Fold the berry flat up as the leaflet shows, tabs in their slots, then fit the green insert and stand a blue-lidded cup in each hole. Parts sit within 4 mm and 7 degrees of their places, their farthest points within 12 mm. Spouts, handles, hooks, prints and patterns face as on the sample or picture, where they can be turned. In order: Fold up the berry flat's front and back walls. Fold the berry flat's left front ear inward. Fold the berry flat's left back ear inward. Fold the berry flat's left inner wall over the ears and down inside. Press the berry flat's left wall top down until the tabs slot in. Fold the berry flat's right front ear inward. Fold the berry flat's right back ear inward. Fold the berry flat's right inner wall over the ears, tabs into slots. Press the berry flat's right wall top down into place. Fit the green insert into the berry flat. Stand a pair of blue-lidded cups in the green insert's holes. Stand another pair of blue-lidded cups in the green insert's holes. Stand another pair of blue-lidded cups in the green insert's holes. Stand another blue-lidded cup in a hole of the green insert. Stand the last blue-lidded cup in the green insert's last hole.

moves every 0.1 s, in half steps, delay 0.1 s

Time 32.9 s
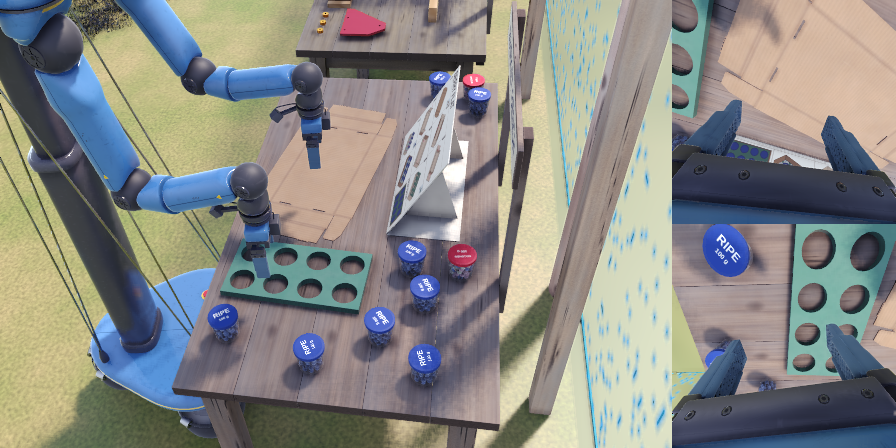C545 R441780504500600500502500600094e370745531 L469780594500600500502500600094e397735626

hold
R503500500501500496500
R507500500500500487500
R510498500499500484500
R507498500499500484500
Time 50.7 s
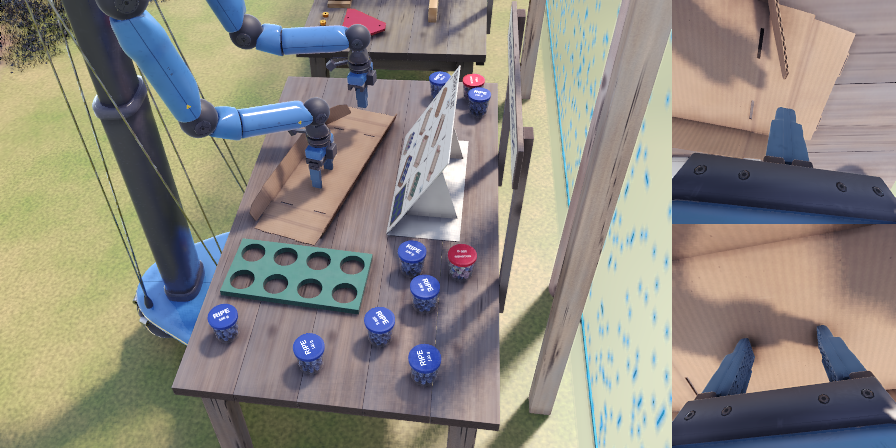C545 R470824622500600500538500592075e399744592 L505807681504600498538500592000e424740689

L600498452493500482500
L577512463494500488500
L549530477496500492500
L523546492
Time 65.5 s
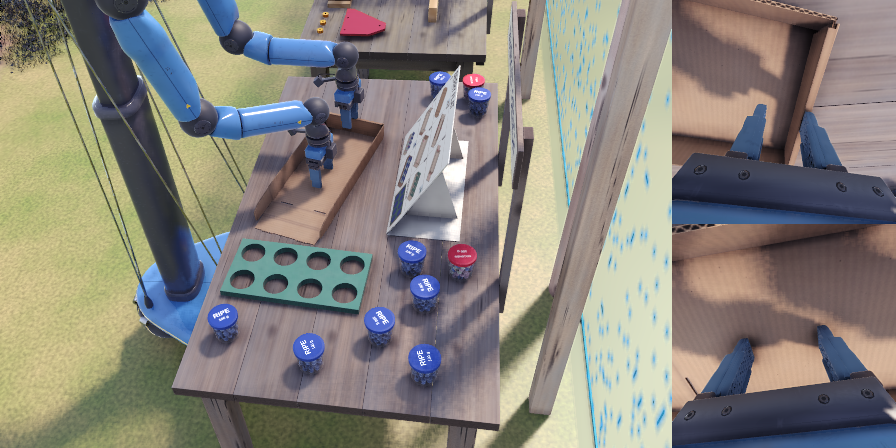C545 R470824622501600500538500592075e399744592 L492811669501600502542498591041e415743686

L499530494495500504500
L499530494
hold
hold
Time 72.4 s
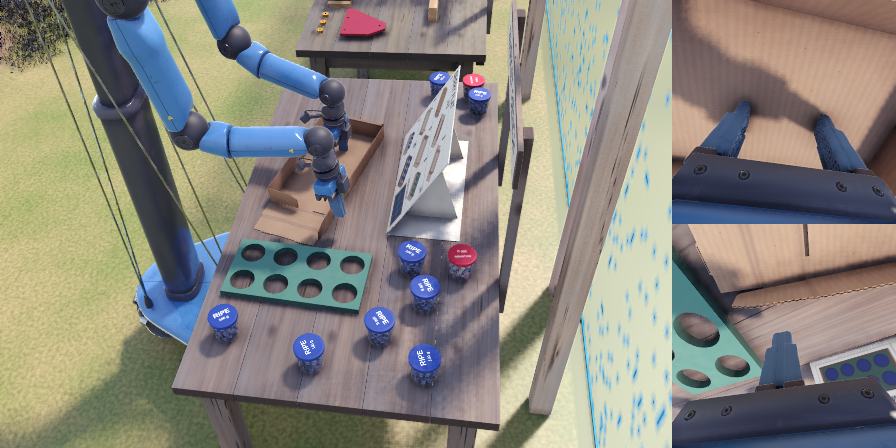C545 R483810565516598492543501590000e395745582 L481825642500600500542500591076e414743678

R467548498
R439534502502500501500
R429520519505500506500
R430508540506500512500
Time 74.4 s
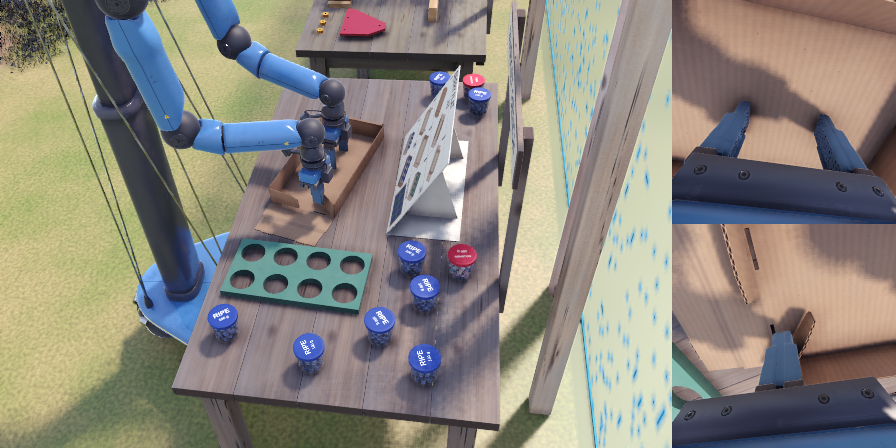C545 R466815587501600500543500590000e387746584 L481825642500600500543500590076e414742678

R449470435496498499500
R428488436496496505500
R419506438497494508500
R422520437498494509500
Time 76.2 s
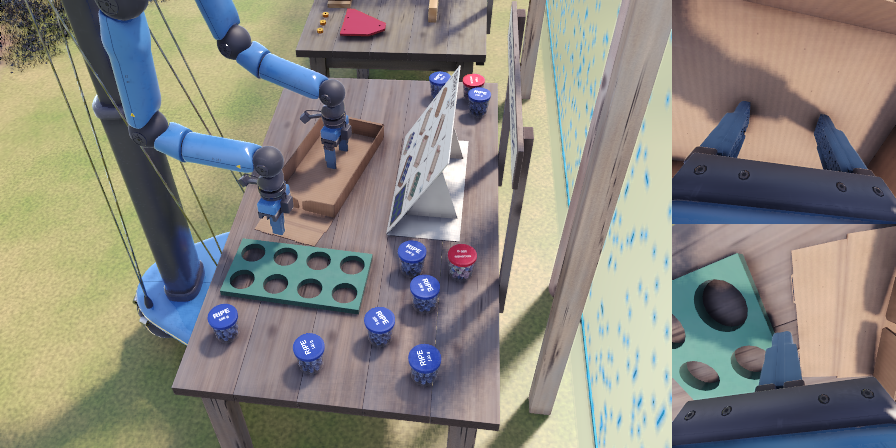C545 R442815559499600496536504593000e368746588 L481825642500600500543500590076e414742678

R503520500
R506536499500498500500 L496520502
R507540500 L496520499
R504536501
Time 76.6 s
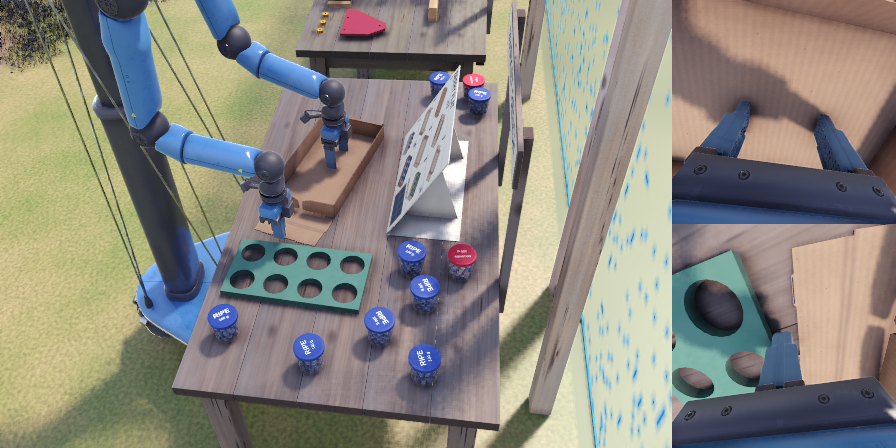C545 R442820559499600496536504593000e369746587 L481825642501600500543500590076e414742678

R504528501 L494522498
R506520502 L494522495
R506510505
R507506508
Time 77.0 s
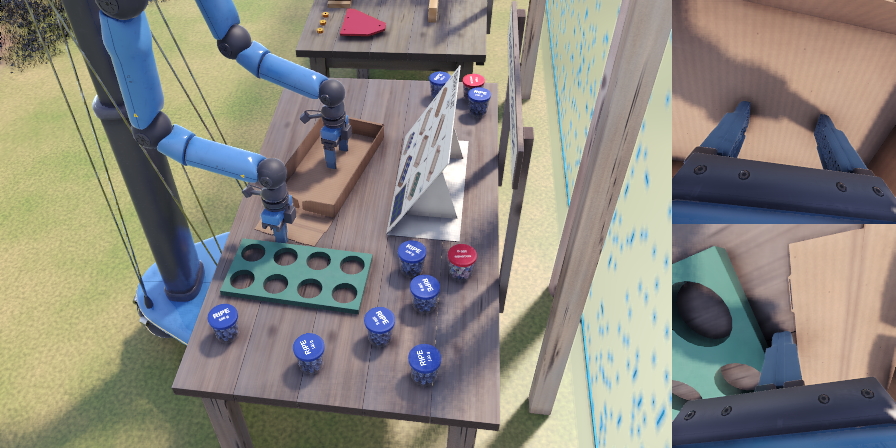C545 R443825560499600496536504593000e371746587 L481825642501600500543500590076e414742678

R509506512
R510506513501500498500
R510504510498498489500 L494522498
R508500509497498478500
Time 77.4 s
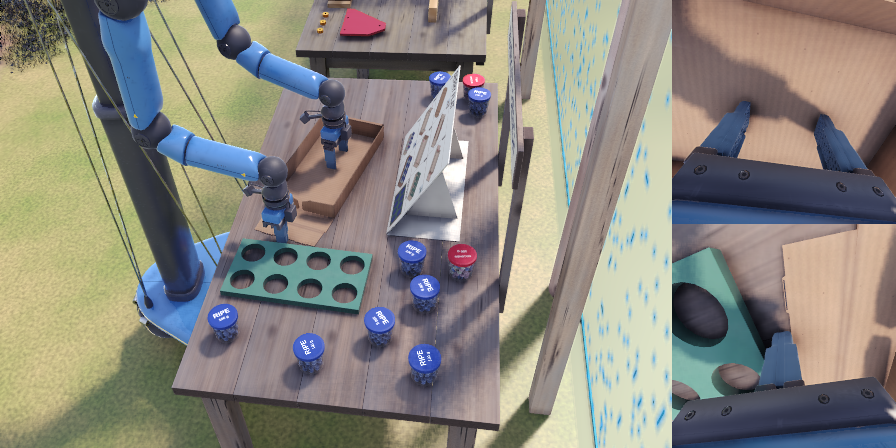C545 R443825561500600495536505593000e370746587 L481825642501600500543500590076e414742678

R508498509496500472500
R508496509496498472500
R508494509496498472500
R510490510496500475500
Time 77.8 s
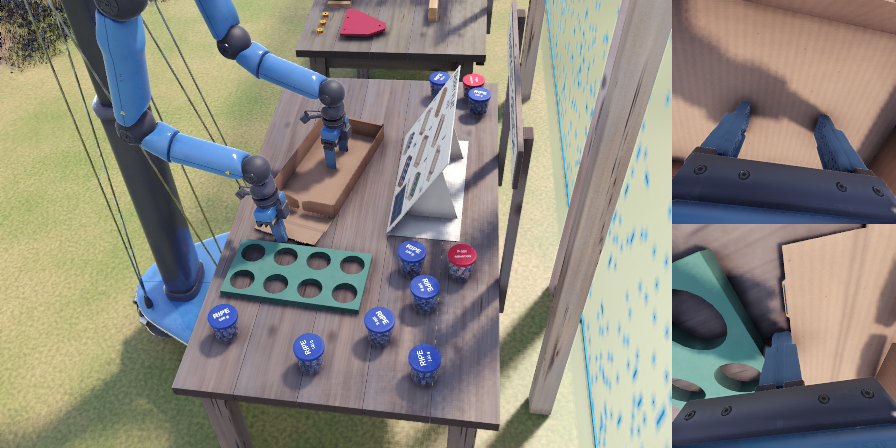C545 R443824561519598490536503593000e361745590 L481825642501600500543500590076e414742678

R509488512498506483500
R509486512500514493500
R509482514504516498500
R512478517504514498500
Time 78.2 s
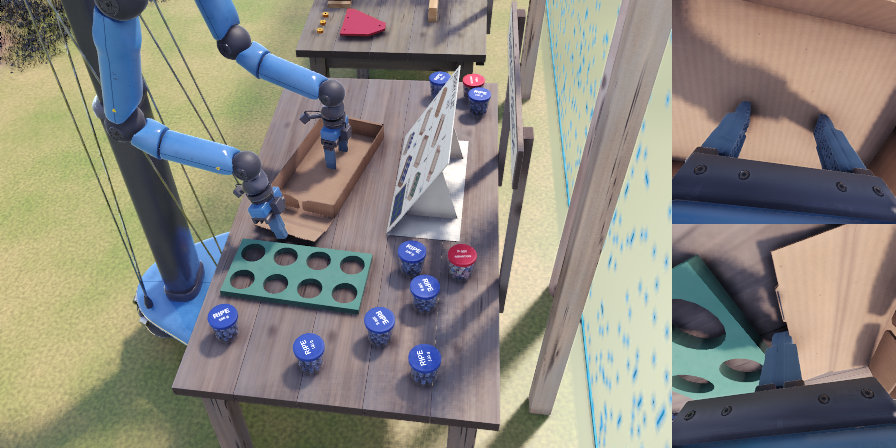C545 R443821562527595485544502590000e354743591 L481825642501600500543500590075e414742678

R515474521503508500500
R518472523
R518468526
R519464529
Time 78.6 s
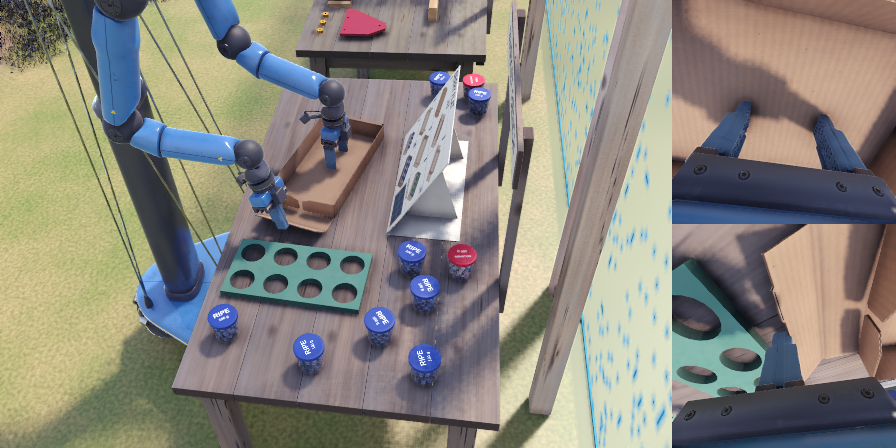C545 R445815565526595484548501588000e353743589 L481825642501600500543500590075e414742678

R521462533 L496522502
R523464537 L496522505
R525466541
R527470545501500498510 L498522506
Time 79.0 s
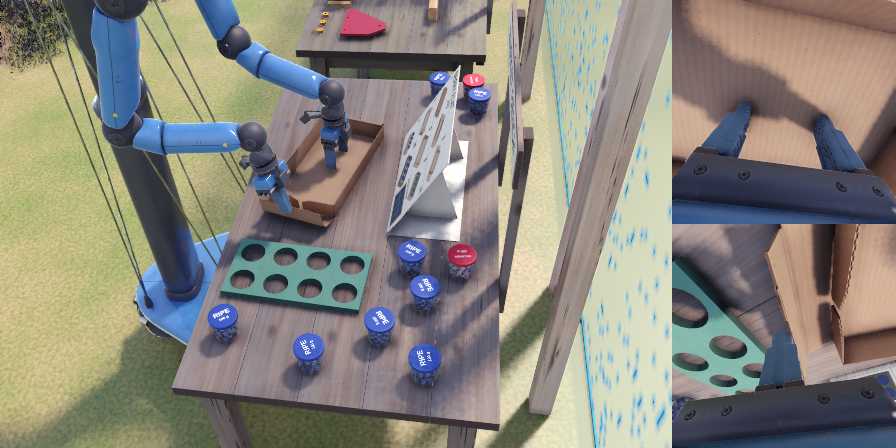C545 R448807572527595485548501588000e353743586 L481825642501600500543500590075e414742678

R529476549501500498507
R527484550500500500540
R521498545500500500540
R514510538502500501540
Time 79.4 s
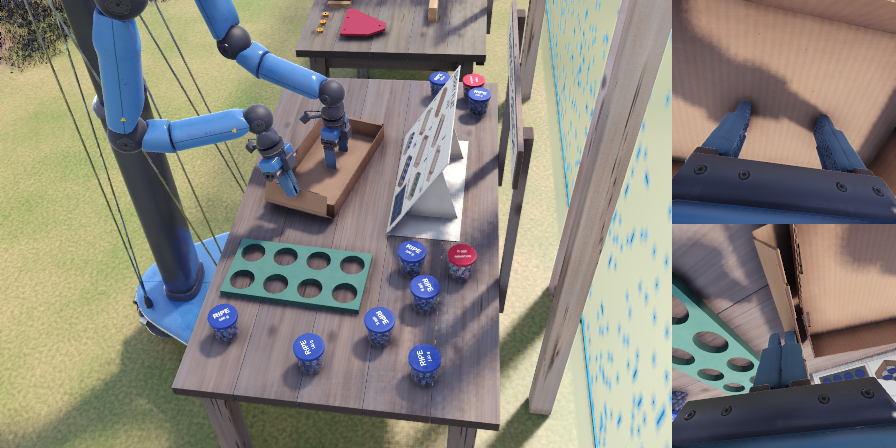C545 R453802582527595484548501588010e357744581 L481825642501600500543500590075e414742678

R512522531503500502540
R514528528504498505540
R513530522504498508540
R511532516507498510530
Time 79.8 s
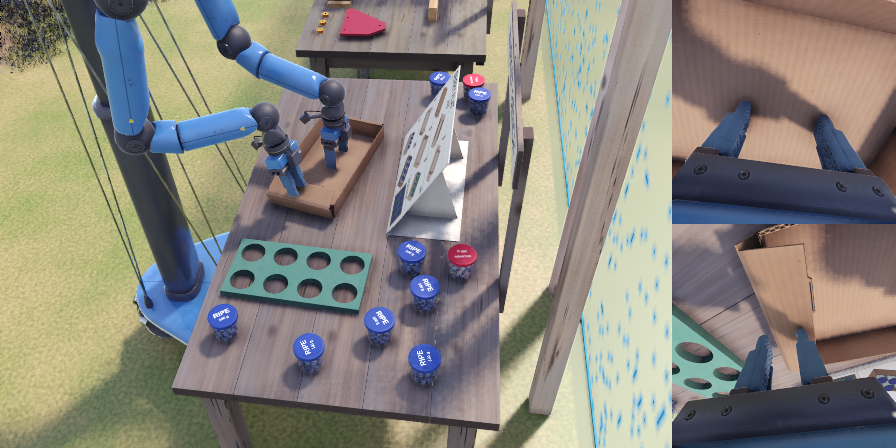C545 R455806589525596486547500588038e362745580 L481825642501600500543500590075e414742678

R508530509506496512500
R505528504505496514500
R504528501508498513500
R504526498509496514500
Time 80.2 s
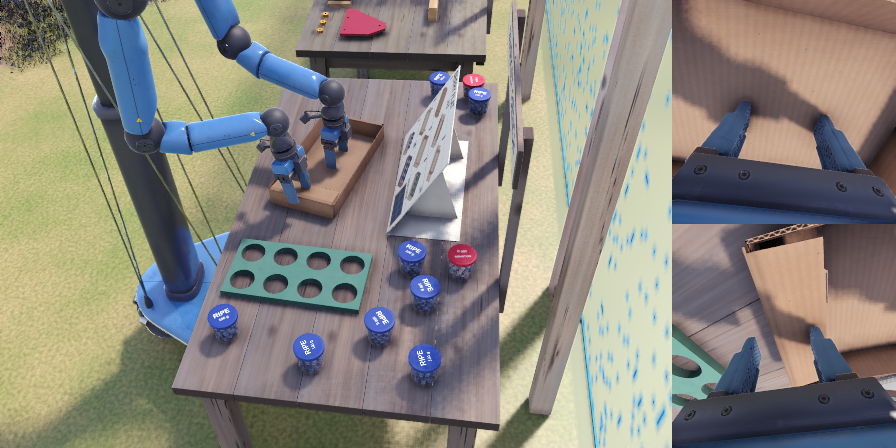C545 R456812590517598491545500589060e367746582 L481825642501600500543500590075e414742678

R504526495506496515500
R502526494505496514500
R502528494502498514500
R500530493499498514500 L498520506
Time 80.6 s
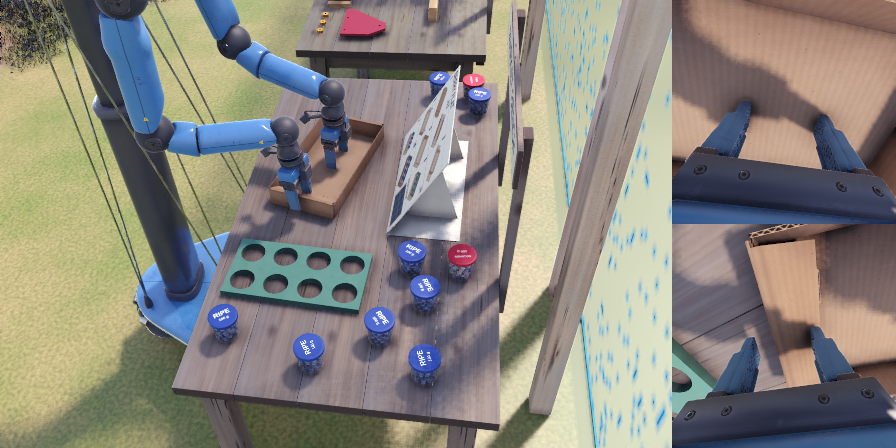C545 R456817590507600497543500590061e373746583 L481825642501600500543500590075e414742678

R502528494494498515500 L498518506
R502524497489498514500
R502516497491500508500 L498516506
hold
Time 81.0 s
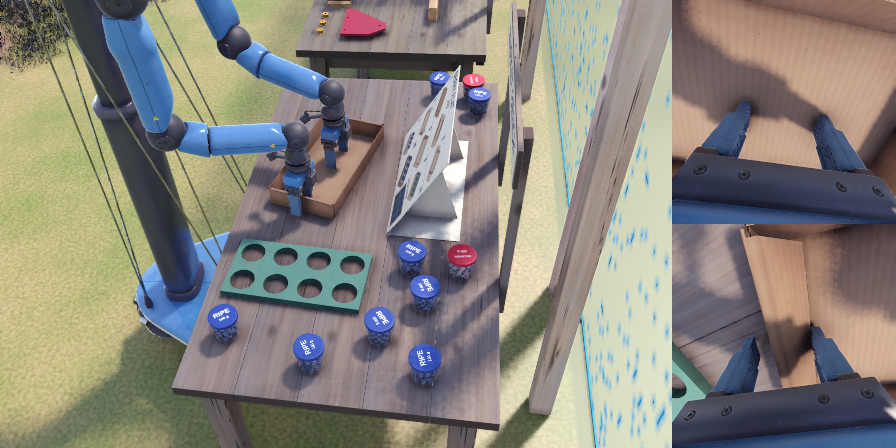C545 R456822589497600493541507591061e380747584 L481825642500600500543500590075e414743678

hold
R501502498499500502460
R501502498499500502460
R501502498500500500460
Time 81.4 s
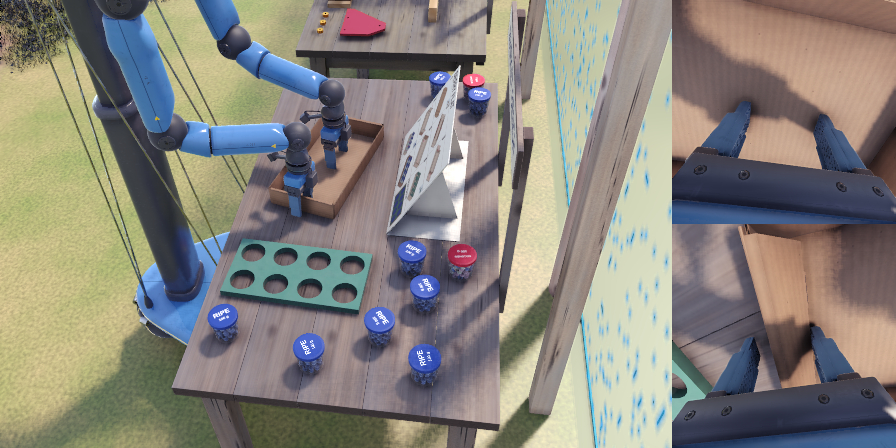C545 R456822589496600493542508591061e381747584 L481825642501600500543500590075e414743678

hold
R501502498497500500460
R501502498497500500464
hold
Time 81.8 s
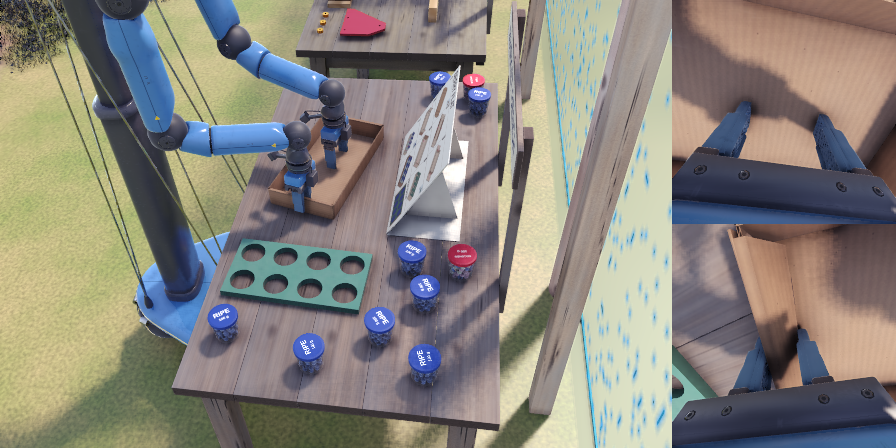C545 R456822590497600493541508591030e381747584 L481825642501600500542500591075e414742678

R498504493
hold
hold
R500504497495500504500
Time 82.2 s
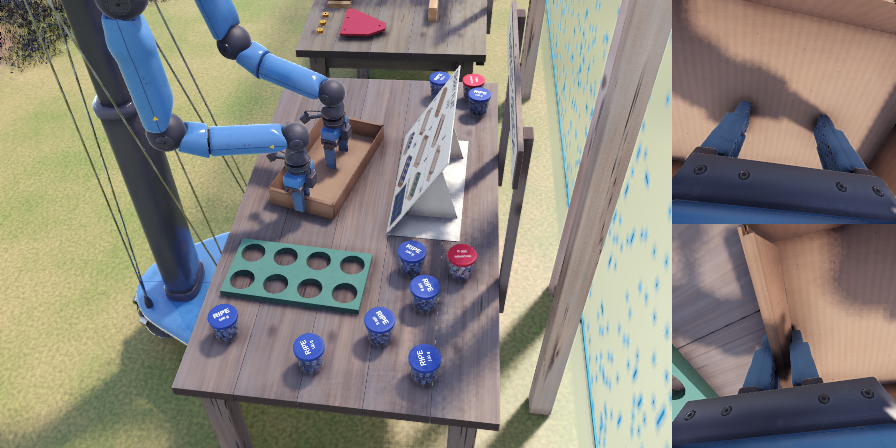C545 R456822589498600495542506591017e380747584 L481825642500600500542500591076e414742678

R503504502503500500500
R504504505512500494500
L498516503
R502506501499500502504
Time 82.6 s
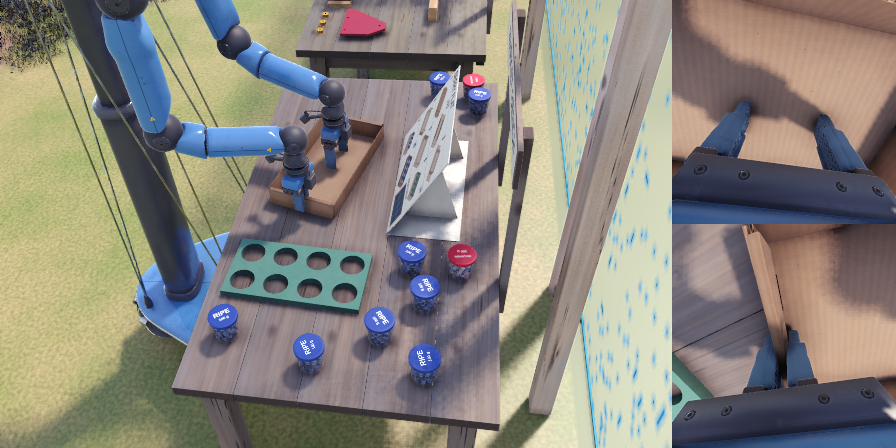C545 R456822589500600500542500591013e378747584 L481825642500600500542500591076e414742678

R500510500487500508500
R500516497476500512500
R500522497471500516500
R500524497470500517504
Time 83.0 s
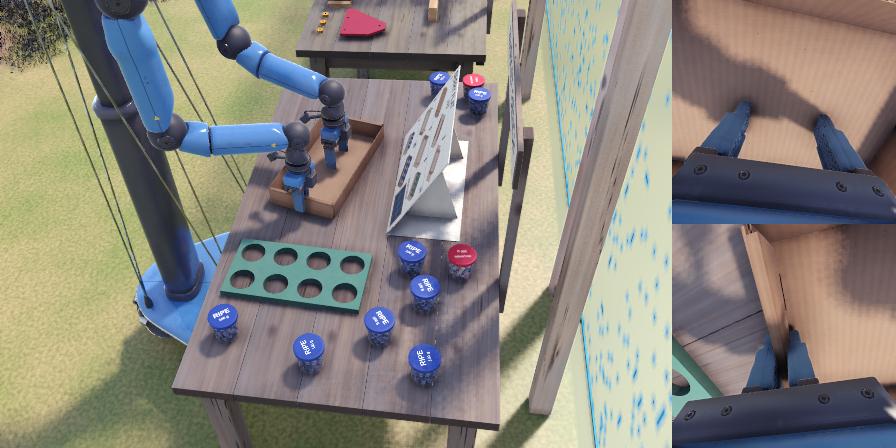C545 R456822588495599489542512590015e381746584 L481825642501600500542500591076e414742678

R500518500478500513500
R502510501490500507521
R502508501
hold
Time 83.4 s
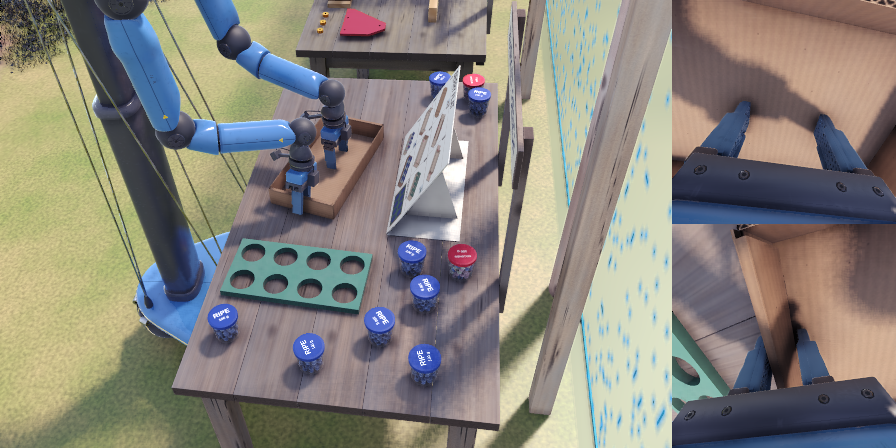C545 R455823587489597477541525588036e385746585 L481825642501600500542500591076e414743678

R505504504
R505500504500500500500
R505482506509500494500
R507458510520500490500
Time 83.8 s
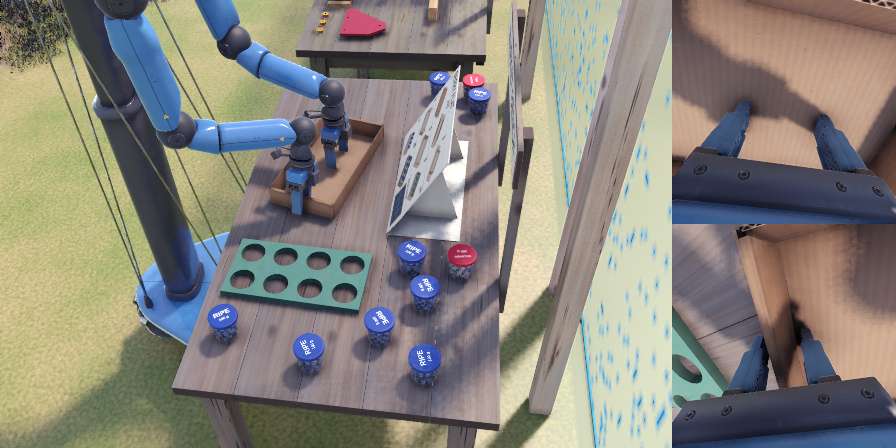C545 R455822588490597478541525588040e386746585 L481825642500600500542500591076e414743678

R513440520527500487500
R519440531531500485500
R519474531522500491500
R515514524510500497500
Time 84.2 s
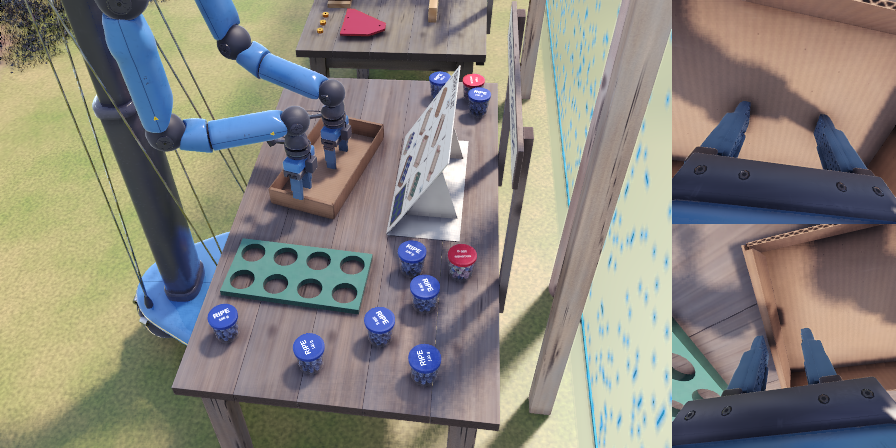C545 R458810593499600498542502591040e380747584 L481825642501600500542500591076e414742678

R509530514
R505532506
R505534504
hold
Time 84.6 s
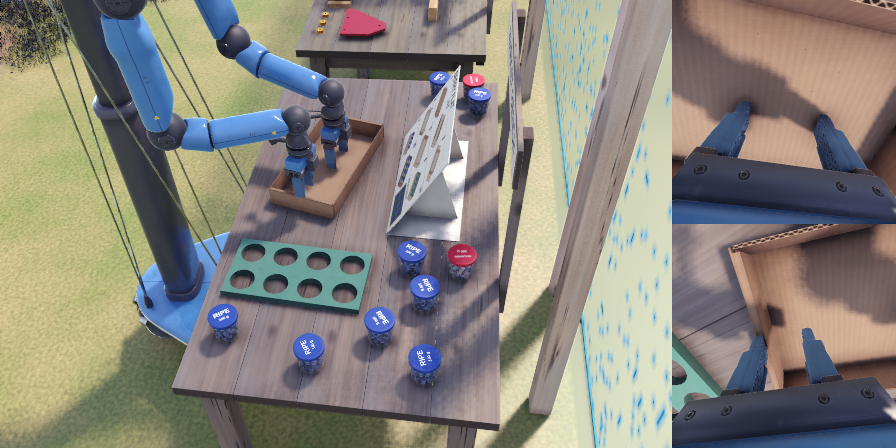C545 R458811595499600498542503591042e381746584 L481825642501600499542500591076e414742678

hold
R504520505507498498500 L496490502
R503506502 L498460503
R500486490 L508424503
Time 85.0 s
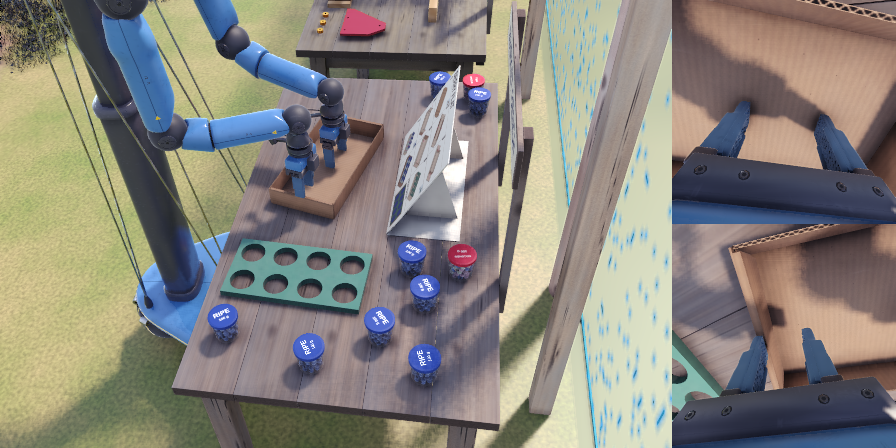C545 R458811595499600497542503591040e381747584 L480822642500600500542500591076e413743679

R493468470504498498505 L511406508
R482464440504494498500 L518410513
R473472415501492498510 L522426517
R470480403500492500500 L527446520
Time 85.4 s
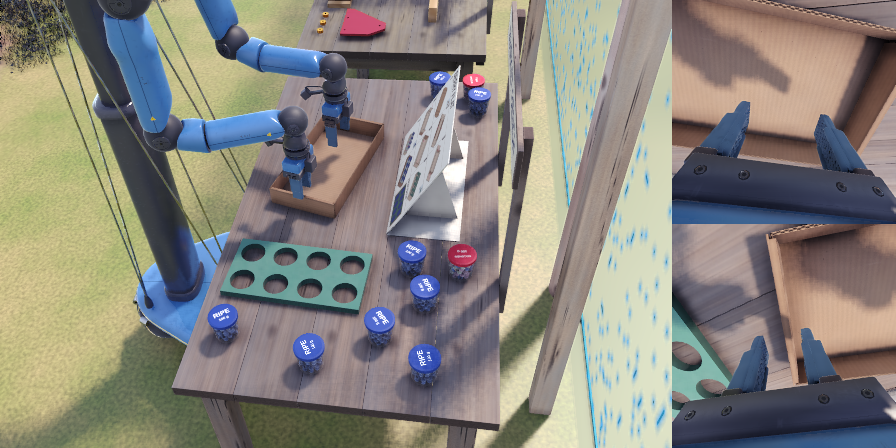C545 R457805585500600500539500592040e378747584 L484804645500600499542501591076e411744681

R472488400500492500511 L532462521
R475492399500490500500 L533470519
R474494401499490502504 L533472519
R472494400497492500500 L530472520
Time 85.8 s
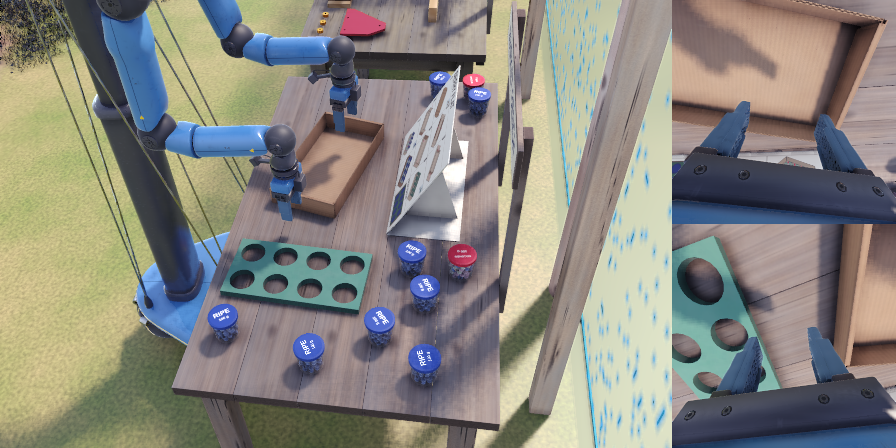C545 R451802563500600501532499595058e374746585 L490795649500600499543501590076e416742680

R471492399497492500504 L527472520
R471492399497492500500 L529470519
R473496403499492502500 L529470519
R479510425499492502500 L522478514
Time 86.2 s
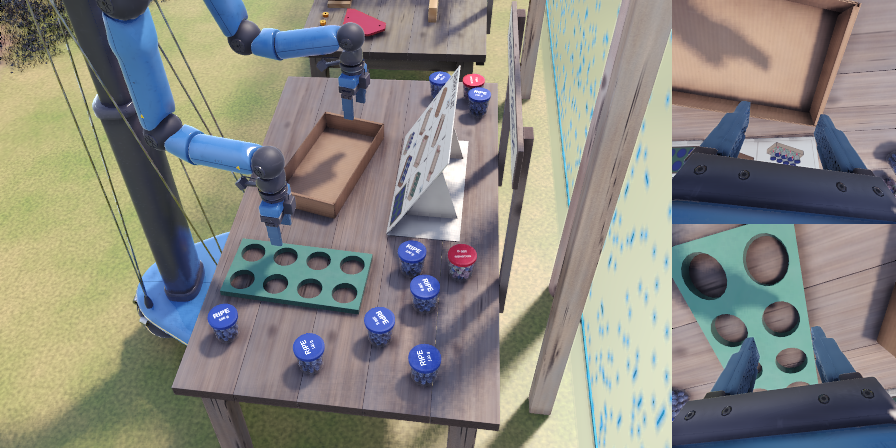C545 R445801541501600501527499596062e377747585 L497788654500600499543501591076e421740680

R489520452 L516488509
R495516476 L508496506
hold
R498500499
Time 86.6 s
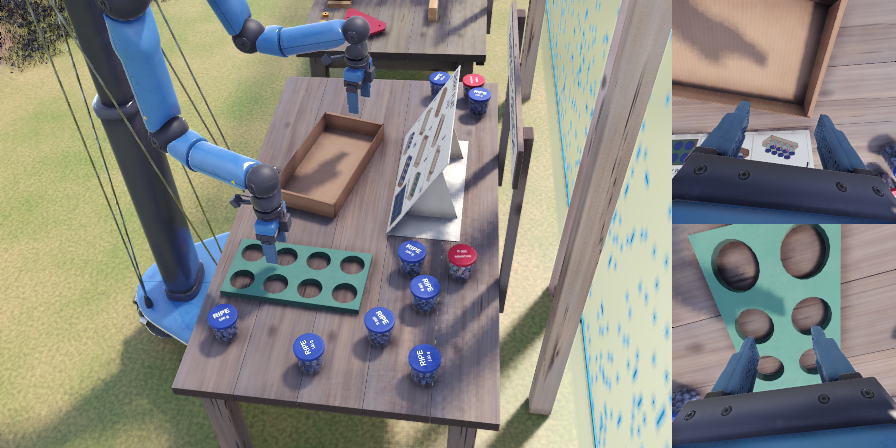C545 R443804532500600500524500597062e381747582 L500786656500600499542500591076e424739680

hold
hold
hold
hold
R497500500
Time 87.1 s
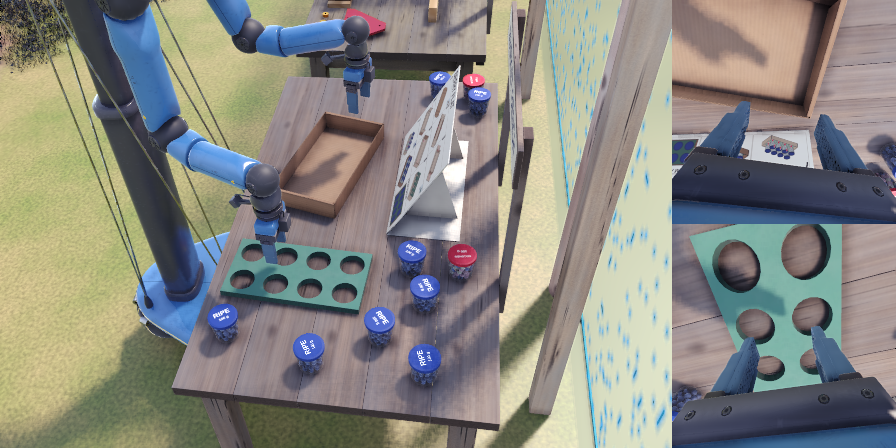C545 R443804532500600500524500597062e381747582 L499786656500600500542500591076e424739680

hold
hold
hold
R501528498500498500500
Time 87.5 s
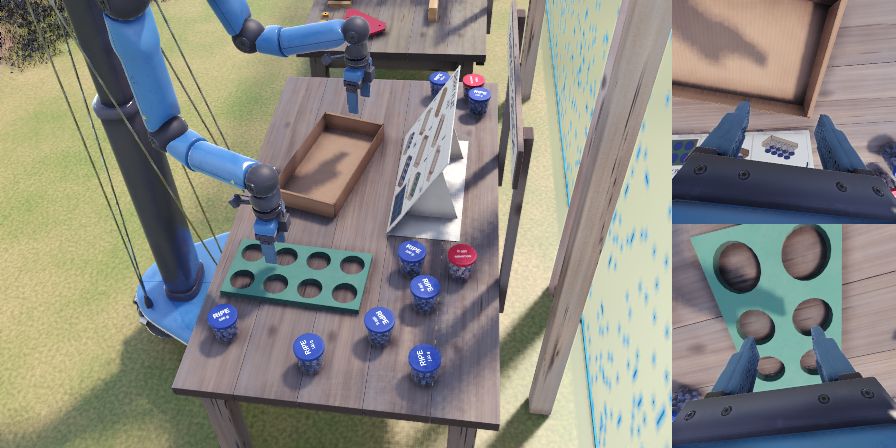C545 R443804532500600500524500597062e381747582 L499786656500600500542500591076e424739680

R504558498
R502572497
R502576497
R500564500
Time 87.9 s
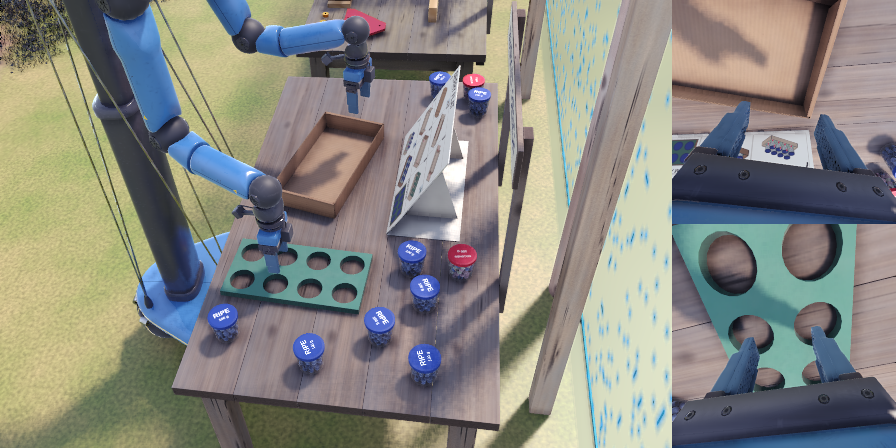C545 R443814531500600500523500597062e382747582 L499786656500600499542500591076e424739680

R500544500
R500522500
hold
hold
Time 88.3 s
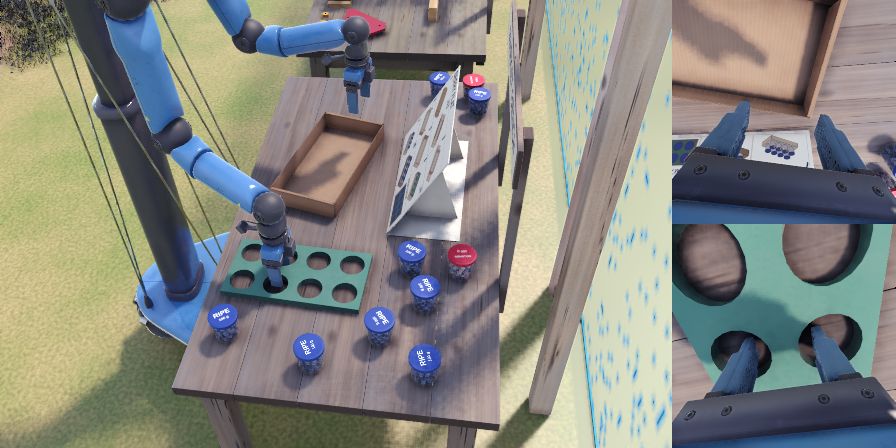C545 R443825531500600500523500597062e384746580 L499786656500600500542500591076e424739680

R500498500500500500492
hold
R500500500
hold
R499500502500500500492
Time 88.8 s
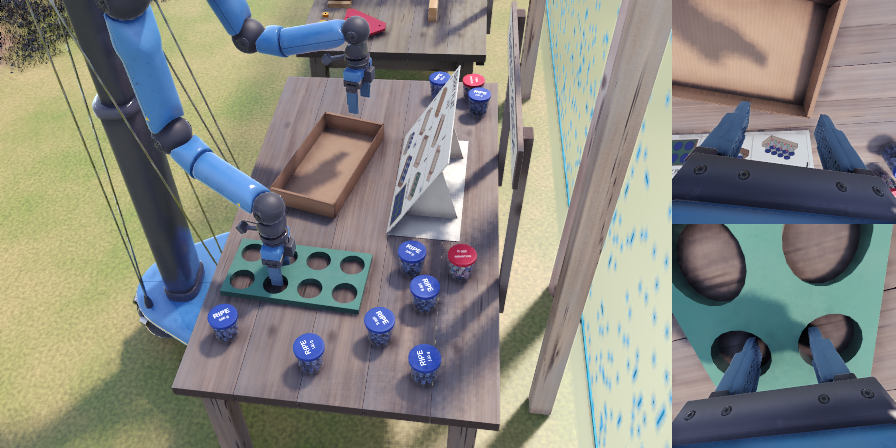C545 R443825531500600500523500597054e384746580 L499786656500600500542500591076e424739680

hold
R500500500500500500492
hold
R500498500500500500492
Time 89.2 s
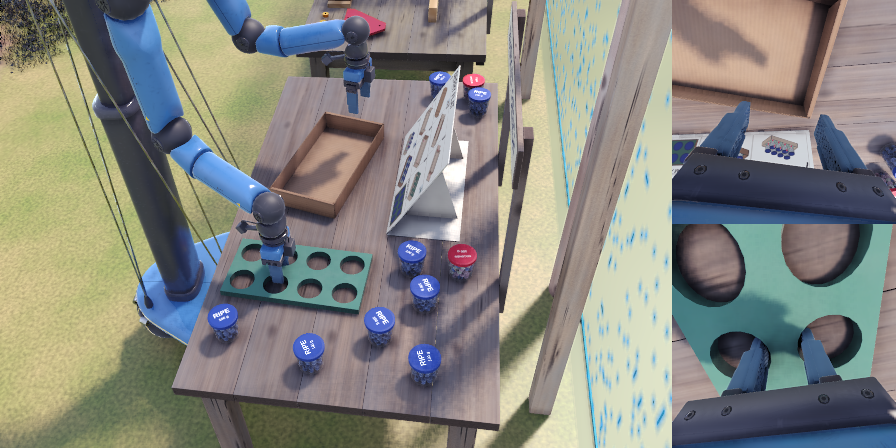C545 R443825531500600500523500597038e383746580 L499786656500600500542500591076e424739680

hold
R500500500500500500492
hold
R498496499
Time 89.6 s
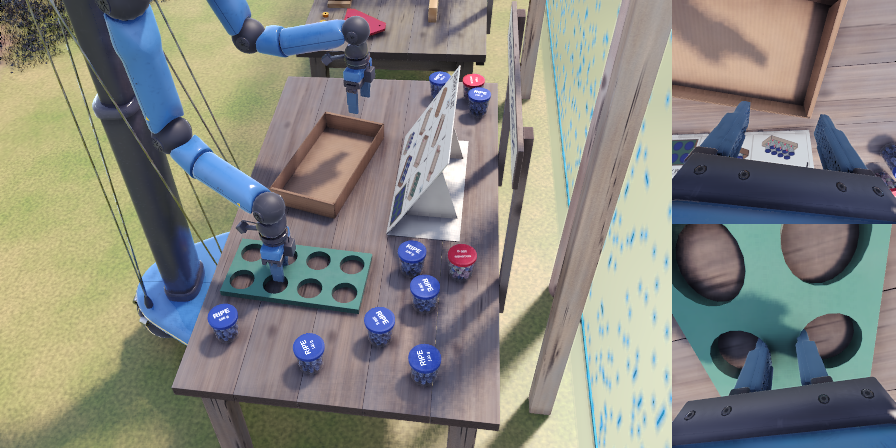C545 R443825531500600500523500597030e383746580 L499786656500600500542500591076e424739680

R500472500
R502442501498498499500
R503418510500494500500
R507408525500490500500
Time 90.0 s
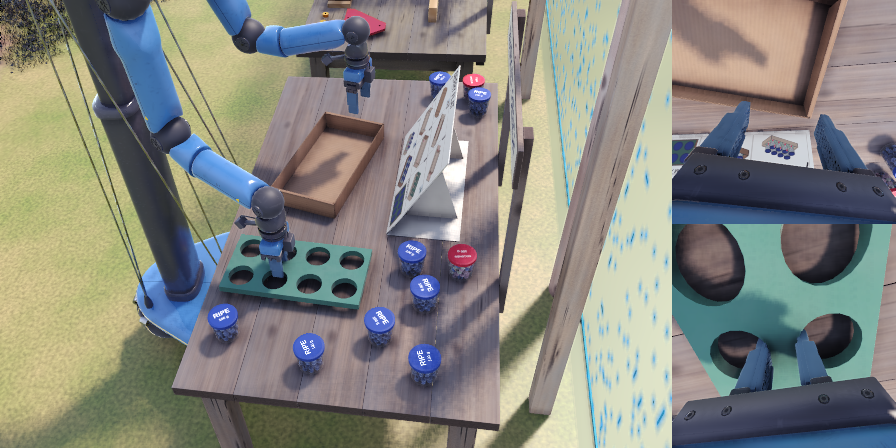C545 R443819531500600499522500597029e382746581 L499786655500600500542500591076e424739680

R515424551500480500500
R524446572500468500500
R526470582502464501500
R527486585502464501500
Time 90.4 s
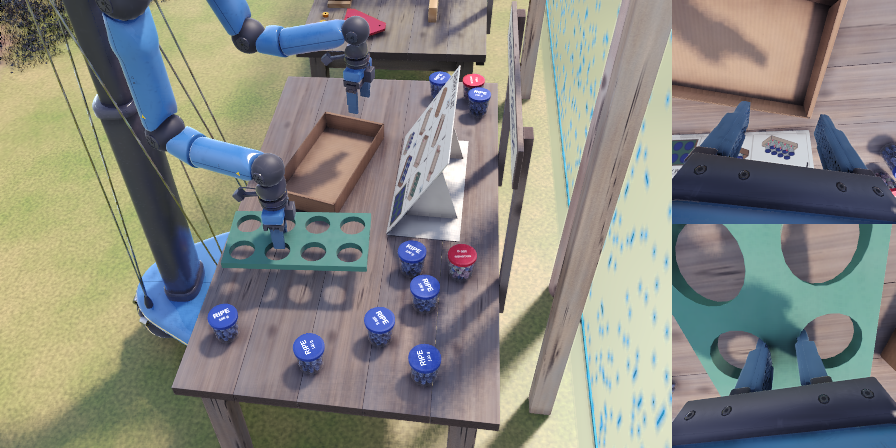C545 R446802541500600499507501600029e378747584 L499786656500600500542500591076e424739680

R527496585501462498500
R527500585501462498500
R528502586503464500500
R528502586502464501500
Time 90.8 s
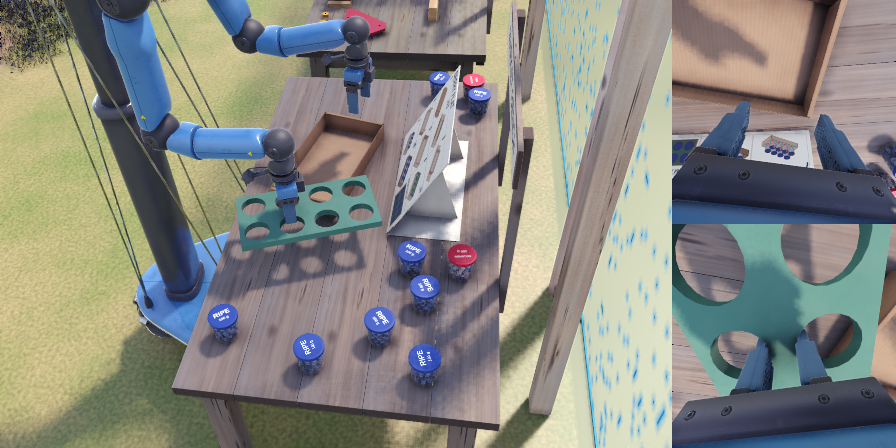C545 R452800560500600499479501598029e376747585 L499786656500600500542500591076e424739680

R527502585500462500500
R528502586501462498500
R528502586503462500500
R527502585502462501500
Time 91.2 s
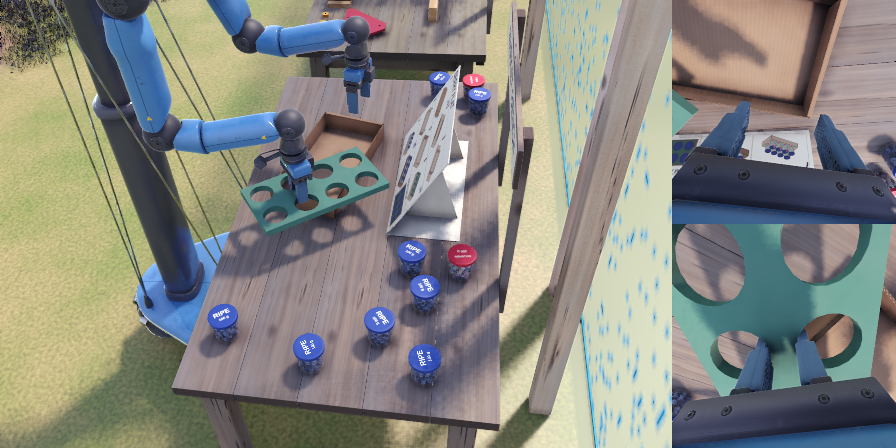C545 R457801579500600499453501588029e378747584 L499786656500600500542500591076e424739680

R528502586500464500500
R528502586501464498500
R527500585503462500500
R527500585503462500500
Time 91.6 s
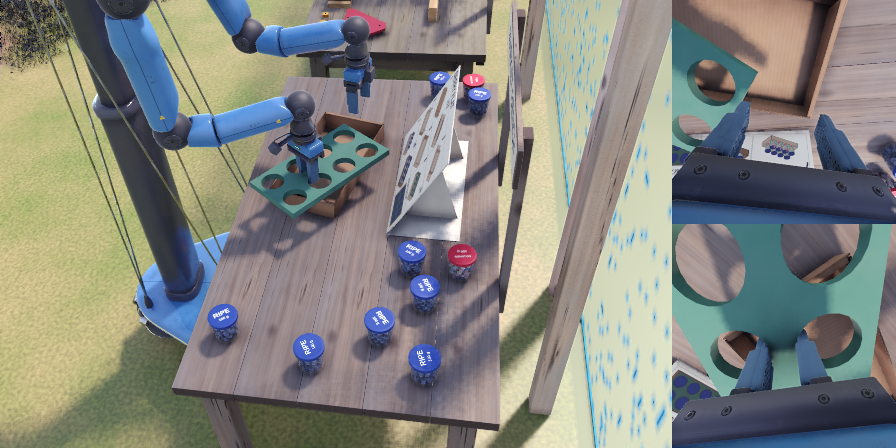C545 R463801598500600499430501571029e384746585 L499786656500600500542500591076e424739680

R527504585500464500500
R526510582500466500500
R521522563503474500500
R511532538503484500500
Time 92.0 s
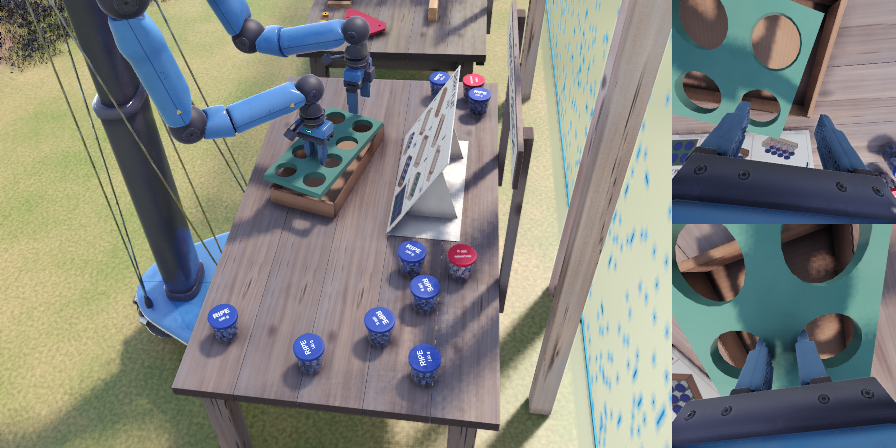C545 R469802616500600499413500549029e394745589 L499786656500600500542500591076e424739680

R505522516501492498500 L498498499
R500506503
hold
hold
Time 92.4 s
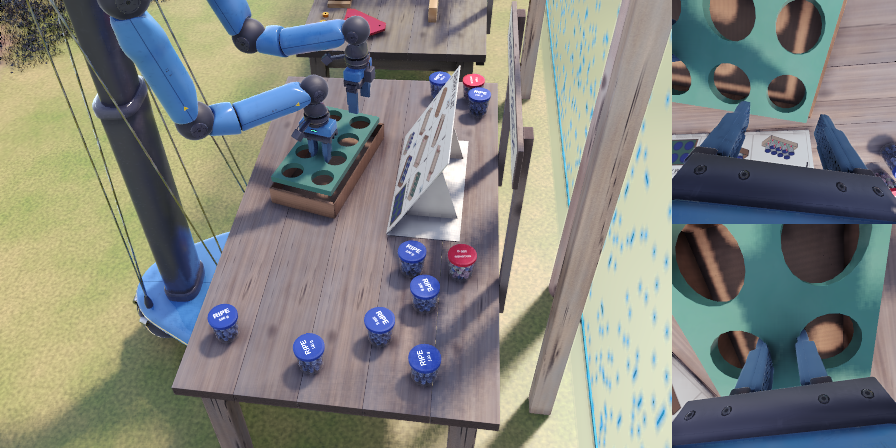C545 R470807622500600500409500542029e396745591 L499786656500600499542500591076e424739680

hold
hold
R506518499
R508538499500498500500
